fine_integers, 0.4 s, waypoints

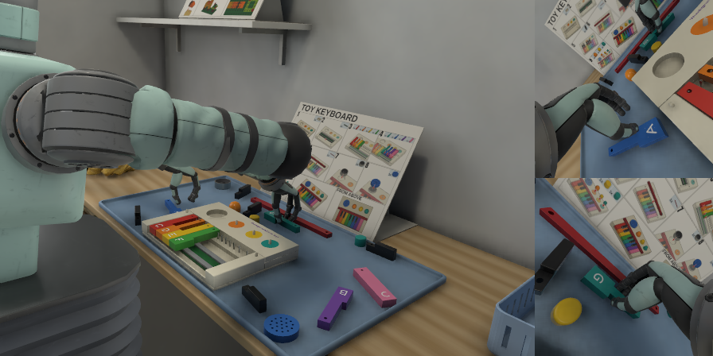R 611 4 24, 0 0 -100, 100 -6 0, 11, tips 13 27 105, 18 49 106, 3 51 105. L 442 199 49, 0 0 -100, -100 1 0, 25, tips 13 -20 104, 18 -58 105, 3 -58 106. Base. Camera -96 -758 474, 61 72 -32, 77 -64 4
61060,421,2426,-22891,-21491,6,1057,1283,2698,10474,1791,4929,10615,340,5101,10527,44239,19853,4922,-22062,22354,-78,2516,1265,-2043,10412,1782,-5808,10509,342,-5830,10564,0,0,0

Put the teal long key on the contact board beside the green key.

60982,416,4041,-22842,-21545,18,0,1478,4596,9825,1676,3651,10103,353,4601,10241,44236,19850,4925,-22062,22355,-80,2571,1277,-2013,10417,1781,-5843,10520,343,-5841,10480,2,13,1
